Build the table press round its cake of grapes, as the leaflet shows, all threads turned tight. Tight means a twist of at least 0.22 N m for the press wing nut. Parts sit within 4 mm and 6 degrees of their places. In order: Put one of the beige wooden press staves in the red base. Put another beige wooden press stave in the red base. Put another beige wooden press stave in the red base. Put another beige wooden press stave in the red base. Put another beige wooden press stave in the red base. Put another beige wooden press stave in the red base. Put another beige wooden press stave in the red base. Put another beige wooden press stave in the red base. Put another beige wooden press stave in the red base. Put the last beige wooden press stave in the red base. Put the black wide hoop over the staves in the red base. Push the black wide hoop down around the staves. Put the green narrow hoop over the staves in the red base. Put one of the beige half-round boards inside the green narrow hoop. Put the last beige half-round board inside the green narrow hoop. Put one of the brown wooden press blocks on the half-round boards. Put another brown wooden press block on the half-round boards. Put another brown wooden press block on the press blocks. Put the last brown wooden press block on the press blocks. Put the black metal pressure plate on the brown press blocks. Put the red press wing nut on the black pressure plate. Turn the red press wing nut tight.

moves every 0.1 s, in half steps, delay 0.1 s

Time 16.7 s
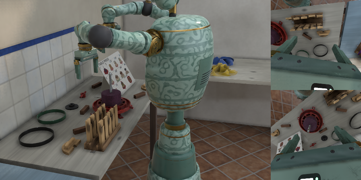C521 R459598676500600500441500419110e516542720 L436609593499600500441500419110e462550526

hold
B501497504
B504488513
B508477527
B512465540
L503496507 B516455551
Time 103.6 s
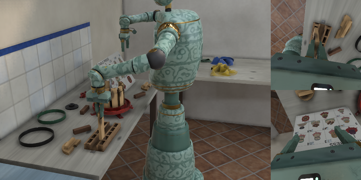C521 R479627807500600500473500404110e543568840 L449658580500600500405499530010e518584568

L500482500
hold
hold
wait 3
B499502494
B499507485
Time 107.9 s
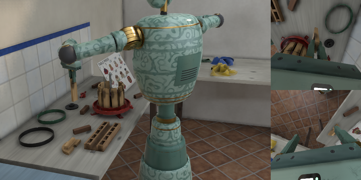C521 R570627779500600500410500457110e637568752 L403641671497600504413495548010e415583596

L594440582503422503500
L594440582501420504500
L593440578501420504500
L594440579501420504500
L593440578501420504500
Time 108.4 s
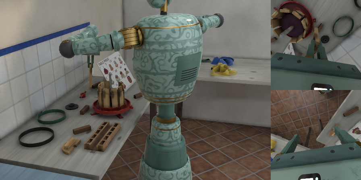C521 R570627779500600500410500457110e637568752 L428625693490599501403490479010e410582621

L591440579500420506500
L594442579500420506500
L593446578500420506500
L587466572500426506500
L576496563498436504500e557464587
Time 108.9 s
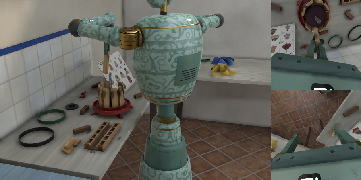C521 R570627779500600500410500457110e637568752 L452611714487599492441486421010e417561655

Re500500500 L557538545499452501500e542510565
L539574532500468500500e526542545
Re500496500 L521606516501482499500e509572524
L510632505e501596513
L503638500501498499500e499604501
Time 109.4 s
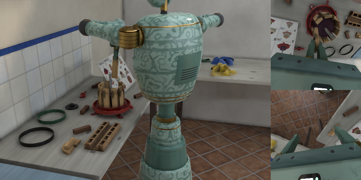C521 R570627779500600500410500457110e637567752 L464628723488598486470483406010e428563672

L500628500
L500612497
L500586497
L500552497
L500528497
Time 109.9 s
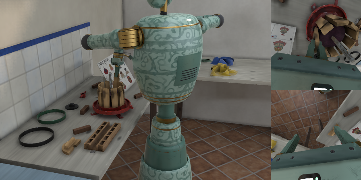C521 R570627779500600500410500457110e637568752 L464656723489598486470483406010e429584673

L499512499
hold
hold
hold
L497506497503500500500
L494512497
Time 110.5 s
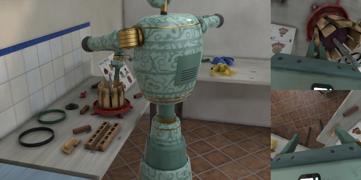C521 R570627779500600500410500457110e637568752 L464658723489598487470484406010e430587673

L496512498501500501500
L500506500
L508502503
L513500505
L503502497506498495500
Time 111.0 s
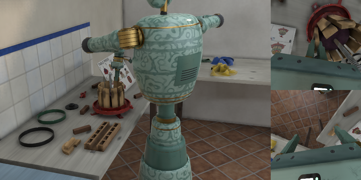C521 R570627779500600500410500457110e637568752 L464661724488599488470485406010e430589672

L490502487516498488500
L484506480520498484500
L482508478519500482500
L488504487512500489500
hold
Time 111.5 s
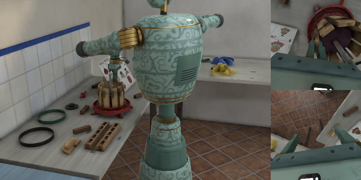C521 R570627779500600500410500457110e637568752 L461662720499600501470500405010e423592662

hold
hold
L500510497
L500520497
L500520500
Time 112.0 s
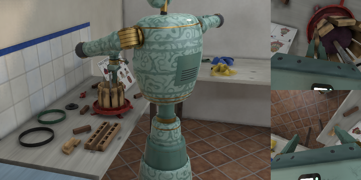C521 R570627779500600500410500457110e637568752 L461664719499600501470501404010e422593660

L500512500500500500520
hold
hold
L500500500
hold
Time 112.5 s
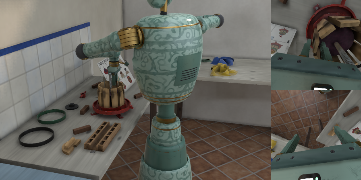C521 R570627779500600500410500457110e637568752 L461666719499600501470501404030e423595659

hold
hold
hold
hold
L500478500
L500452500e492478500
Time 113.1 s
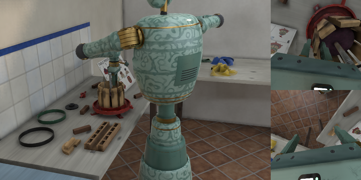C521 R570627779500600500410500457110e637568752 L461666719499600501470501404030e423595660

L499420499
L497396494500500500496
L489386486500496500500
L480396470499492499500
L463426449497486500500
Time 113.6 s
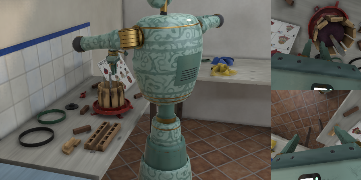C521 R570627779500600500410500457110e637568752 L460645718499600502471501404026e419582658

L448462428497480500500
L436500409499476499500
L427526396499472499500e468518370
L425540392499470499500
L424546390497470500500
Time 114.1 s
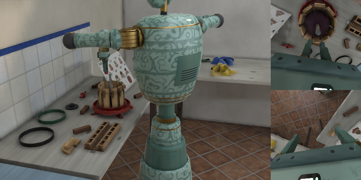C521 R570627779500600500410500457110e637568752 L446637699499600501489501401026e410576636

L425546392497472500500
L424546393499470501500
L425544395500470500500
L424546393500470500500
L424546393500470500500
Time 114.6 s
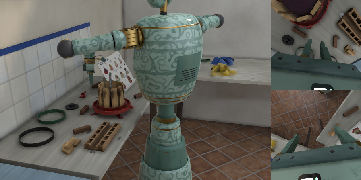C521 R570627779500600500410500457110e637568752 L425650671500600501516501401026e412578601

L422544394499470501500
L424544396499472501500
L424544396500472500500
L421546393500470500500
L424546393500470500500
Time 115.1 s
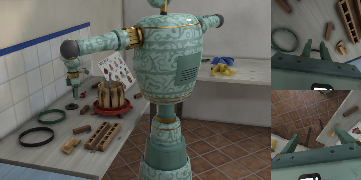C521 R570627779500600500410500457110e637568752 L405662643500600500542500409026e421574580

L425544395500470500500
L422544395499470501500
L422546394499470501500
L425550397500472500500
L435562410500472500500
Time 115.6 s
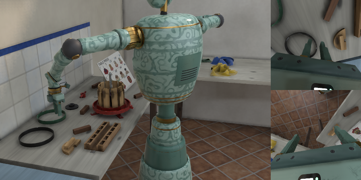C521 R570627779500600500410500457110e637568752 L385674614500600500565500424026e424572576

L450572432499472501500
L469574458499476501500
L484564480499482501500
L497544494500488500500e486528532
L500524500
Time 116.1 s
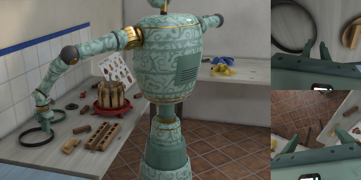C521 R570627779500600500410500457110e637568752 L373691598501600500580499440026e419582585

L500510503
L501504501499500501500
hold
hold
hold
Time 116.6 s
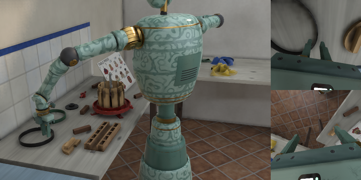C521 R570627779500600500410500457110e637568752 L373695598500600500582500442026e418584587

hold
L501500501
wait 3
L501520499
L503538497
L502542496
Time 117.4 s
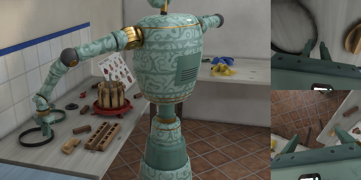C521 R570627779500600500410500457110e637568752 L373697598500600500582500442026e418585588

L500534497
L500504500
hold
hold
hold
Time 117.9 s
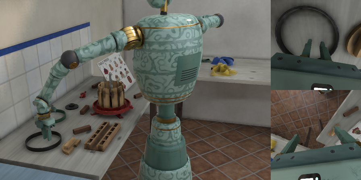C521 R570627779500600500410500457110e637568752 L373700598500600500582500442026e418588591

hold
hold
L500480500
L502464496500502500500
L506466480500514500500
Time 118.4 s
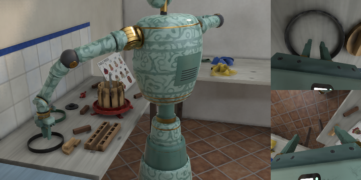C521 R570627779500600500410500457110e637568752 L373698598500600500582500442026e418587590

L514478459501526499500
L522492433501544499500
L527500414501556501500
L526504417500554500500
L522502433500542500500
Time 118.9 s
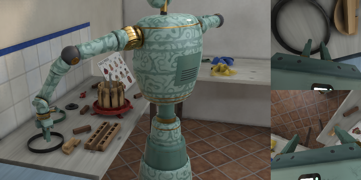C521 R570627779500600500410500457110e637568752 L378694583500600500557500418026e421581582

L513502458500528500500
L506500478500516500500
L505500490
L502500496500502500500
hold
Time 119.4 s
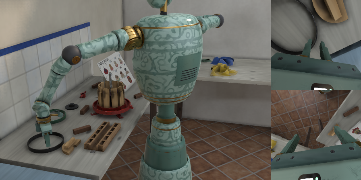C521 R570627779500600500410500457110e637568752 L381695575500600500541500409026e422580579

hold
L500518500
L500538500
L500544500
L500536500
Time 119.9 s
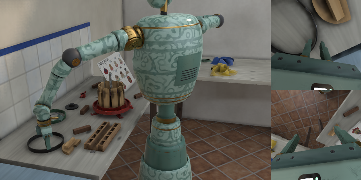C521 R570627779500600500410500457110e637568752 L381700575500600500541500409026e422584582

L500520500
L500506500500500500500
hold
L500500500500500500474
hold
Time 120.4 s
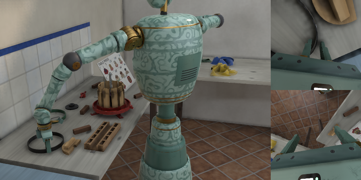C521 R570627779500600500410500457110e637568752 L381703575500600500541500409026e421589584

hold
L501498499
hold
hold
L500498500
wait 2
L500478500
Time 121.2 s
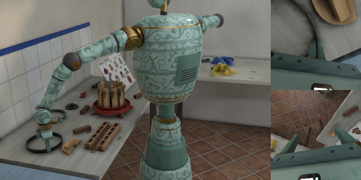C521 R570627779500600500410500457110e637568752 L381704575500600500541500409002e421589584

L500450500
L499414501
L501386504503500500500
Re500502500 L504366510503504500500e537396443
L508360520503508500500
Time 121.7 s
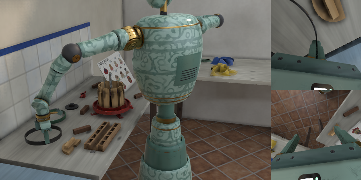C521 R570627779500600500410500457110e637568752 L381688575500600499540499409002e424575576

L517368544503522500500
L528386573503536500500
L538410599503550500500
L546432616504560499500
L550452626503566497500
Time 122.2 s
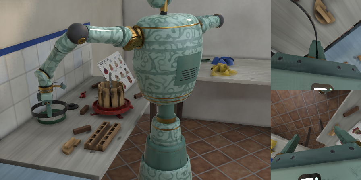C521 R570627779500600500410500457110e637568752 L386657588500600499516499401002e434552567

R500496500500502500500 L551460630504568499500
R500480500502512496500 L553464632504570499500
R500458497505528490500 L553464629504568499500
R493440493506546483500 L552466627503568497500e468548519
R482430484505562476500e451458535 L551464630503568497500
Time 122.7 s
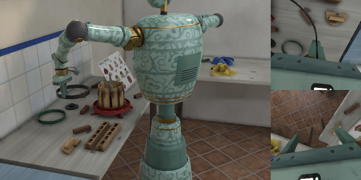C521 R570623779503600501406504466110e636567753 L399647621500600499456499410002e432552570

R463440469501574472500e426446547 L550464629504568499500
R445460456498580469500 L551464630504568499500
R425490441492582469500 L550464629503566497500
R409514429490582471500 L550464629503566497500
R396530419485582473500 L549464627503566497500e460590623
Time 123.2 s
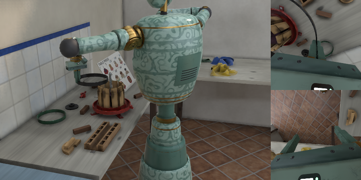C521 R559611769527596491409529529110e615556765 L412638655500600499411499454002e419575584

R389536415479582475500 L550464626501568499500e466560636
R389536415476582481500 L550464626501566499500
R386536415474582484500 L552464627501566499500
R382536413471584489500 L554470627503568497500
R378536414469584493500 L550484620504564499500
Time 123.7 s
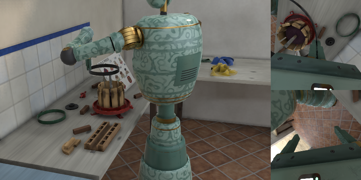C521 R530619748528584453459555573110e587570773 L425629689500600499401500514002e412591620

R375534417468584498500 L544514602501554499500e531540608
R376536421466586502500 L534546580501542499500e540560580
R384544433467586506500 L523582550503526497500e547582541
R395556445467586512500 L512604527501514499500
R418568462471584516500 L507598507500506497500
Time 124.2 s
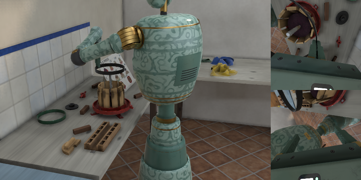C521 R499629728484565426516576563110e579597769 L435636714499600500417499556002e420602646

R438580476474582519500 L504578499
R462574492481566518500 L502546496
R480564502487550515500 L499526496
R491544505494534511500 L499510496
R498526504498520507500
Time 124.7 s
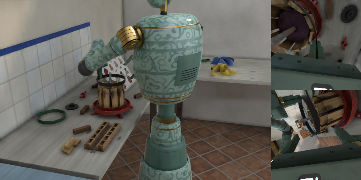C521 R484647722434545440534589529110e592621755 L436653715500600500419499558002e427615645

R500512503500510503500
hold
hold
hold
L501498499
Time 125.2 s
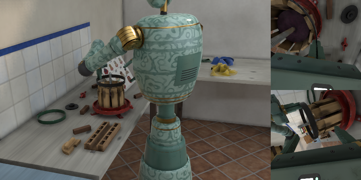C521 R483651722427542446534591525110e595623752 L436654715500600500418500558002e427615644

hold
L501498499
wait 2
L502502496496506498500
L502508493496510498500
L500514497
L499516499e511516500
L499514501499500499500
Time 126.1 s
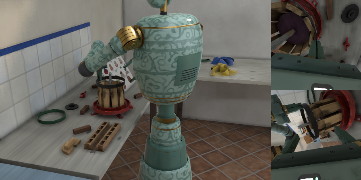C521 R483651723427542446534591525110e595623752 L436656714500600499421500561002e428616644

L499512501
L499510501497500500500
R500500497 L500512500496500501500
R490506490 L506514500494500505500
R481514482 L510516502494500505500
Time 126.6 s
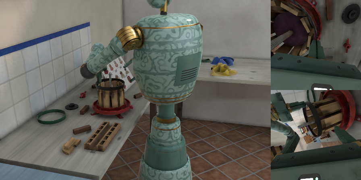C521 R483651722427543446534591525110e595623752 L435660714499600498421501562002e430619645

R474518475 L510514505496500504500
R472518474 L508512503496500501500
R470518474 L506512500493500498500
R470518474501500501500 L503510497493500496500
R472518474 L503506494
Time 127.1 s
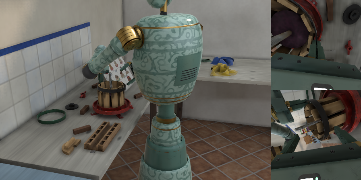C521 R477655717427542446534591525110e588627749 L437665715495600493421500562002e432620647

R474518475 L506500492
R478514480 L504496493503500500500
R486508485 L503496497506500503500
R493504493 L501498501
L498500504500500500500
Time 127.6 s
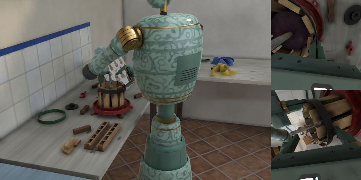C521 R470659711427542446534591526110e582630746 L437666714494600495421499562002e432621646

hold
L499498501500500500500
hold
hold
L501500499501500501510
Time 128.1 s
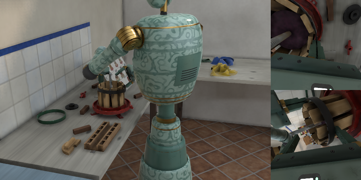C521 R470660711427542446534591526110e581630746 L437666715493600495421498561002e433621646

L501500499500500500507
L501496499
L500480497
L500462494501500499500
L498452483506502495500e478484480
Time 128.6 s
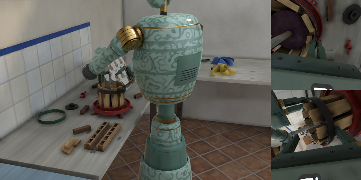C521 R470660711427542446534591526110e581630746 L437664715493600495421497561008e432621646

L494454467513506488536
L486474442525510477500
L481494419532514467500
L477506400539518460500e517528335
L477510397542520455500e536522337
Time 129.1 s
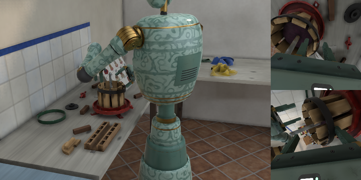C521 R470660711427542446534591525110e581630746 L434656703509599512425499566044e427621627

L481526410542520455500e551520367
L486542436538518456500e555524418
L494552462532516461500
L500548483523512472500
L503536494515508483500
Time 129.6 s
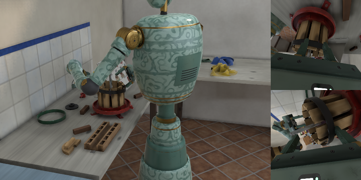C521 R470660711427542446534591526110e581630746 L430664683549578539437500578044e439627599

L503520497506504492500
L501508499502502496500
hold
hold
hold
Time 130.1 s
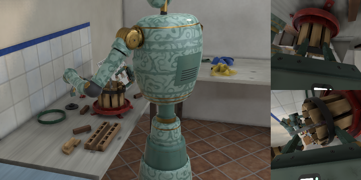C521 R470660711427542446534591526110e581630746 L431669682557570542440500580044e441630600

L515506510
L529512519
L533510521
L526502516
L515494510
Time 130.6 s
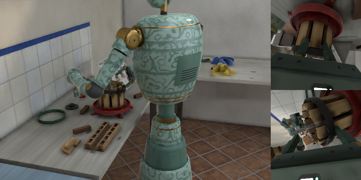C521 R470660711427542446534591526110e581630746 L436671686557571542440500580044e443632601

R500500497501502501500 L506488503
R497500497 L499490499
R496500496 L496494496
R496498496 L496498496
R496498496 L496502496
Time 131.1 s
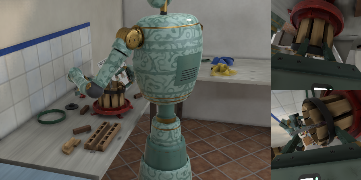C521 R469660710427542447534591526110e581631745 L436670686557571542440500580044e443632601

R497498497 L497508497
L499516499
L501520501
R503500500 L504520502e514514509
L504512502
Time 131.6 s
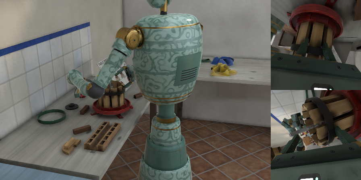C521 R469660710427542447534591526110e581631745 L436674686557571542440500580044e444632602

hold
R499498499500500500500
hold
hold
R499508499501500499500 L500506500
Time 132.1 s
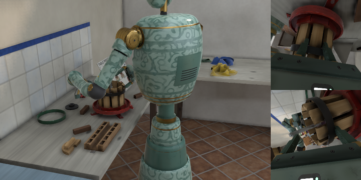C521 R469660710427543447534590526110e581631745 L436675686557571542440500580044e445634603

R499518499504500493500 L500514500
R497532497507500490500 L500526500500500503500
R496542496510500488500 L500534500
R495550494510500485500 L503540500500500500500
R495550494510500485500 L503540500
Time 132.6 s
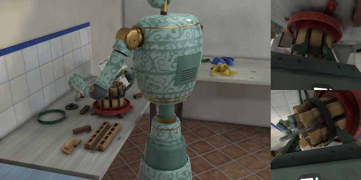C521 R468668710431552450541586532110e578631745 L436681686556571542440500580044e447635604

R494544497507500490500 L501538501
R497536497506500495500 L501530501
R500526497 L501520501
R500514497 L500512500
L497510497
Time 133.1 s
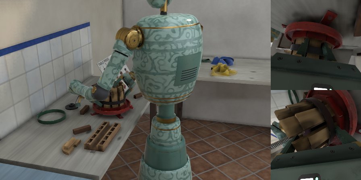C521 R467678709435559453547580536110e573631743 L436689686557571542441500580044e449637607

L495510494
L490508493
L489504491
R504498502 L486498488
R507496504 L486494488
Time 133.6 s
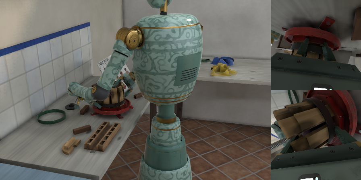C521 R467678709435559453547581536110e573632743 L434692685557571542440500580044e449638608

R510494507
R511494509 L497498497
R514490509
R514488509
R510492507
